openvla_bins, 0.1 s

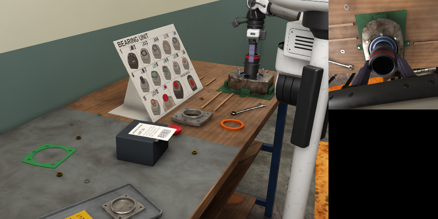R 366 -216 1510, 1 93 38, 35 -35 87, 58. Base. Camera 1360, 0 -93 -38

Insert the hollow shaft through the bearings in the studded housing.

128 131 130 128 128 128 112 128 128 128
